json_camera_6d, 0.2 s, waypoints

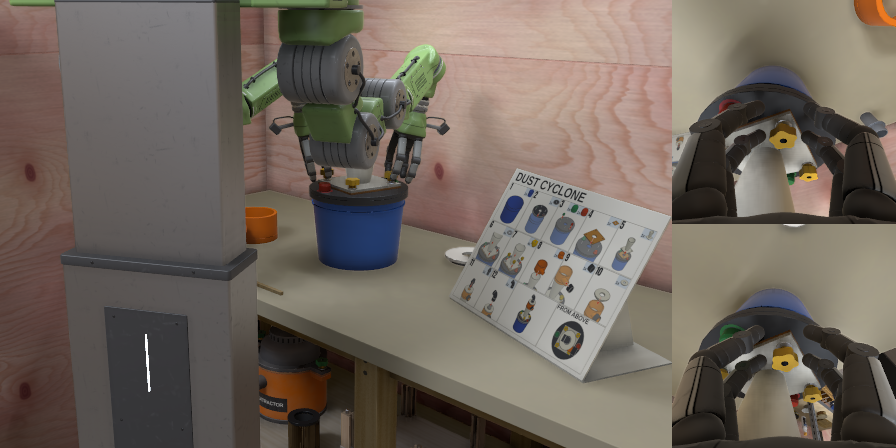R 146 -118 1872, -22 95 22, 14 26 -96, 40, tips 19 -28 147, 18 28 147, -18 29 147, -18 -29 147. L -40 -124 1898, 20 94 29, -14 -27 95, 40, tips 18 28 147, 18 -28 147, -18 -29 147, -18 29 147. Base. Camera 594, 0 -96 -27
{"right": {"position": [0.146, -0.118, 1.872], "rotation": [0.966, 0.177, 0.189, 0.141, 0.256, -0.956], "gripper": 0.040, "thumb": [0.019, -0.028, 0.147], "index": [0.018, 0.028, 0.147], "middle": [-0.018, 0.029, 0.147], "ring": [-0.018, -0.029, 0.147]}, "left": {"position": [-0.040, -0.124, 1.898], "rotation": [-0.970, 0.232, -0.075, -0.138, -0.268, 0.954], "gripper": 0.040, "thumb": [0.018, 0.028, 0.147], "index": [0.018, -0.028, 0.147], "middle": [-0.018, -0.029, 0.147], "ring": [-0.018, 0.029, 0.147]}, "base": [0.000, 0.000, 0.000]}

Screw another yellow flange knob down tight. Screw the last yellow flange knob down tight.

{"right": {"position": [0.144, -0.119, 1.877], "rotation": [0.906, 0.107, 0.410, 0.376, 0.244, -0.894], "gripper": 0.021, "thumb": [0.019, -0.020, 0.146], "index": [0.018, 0.019, 0.147], "middle": [-0.018, 0.019, 0.147], "ring": [-0.018, -0.019, 0.147]}, "left": {"position": [-0.039, -0.124, 1.894], "rotation": [-0.913, 0.288, -0.288, -0.361, -0.245, 0.900], "gripper": 0.021, "thumb": [0.018, 0.020, 0.147], "index": [0.018, -0.019, 0.146], "middle": [-0.018, -0.020, 0.147], "ring": [-0.018, 0.019, 0.147]}, "base": [0.000, 0.000, 0.000]}
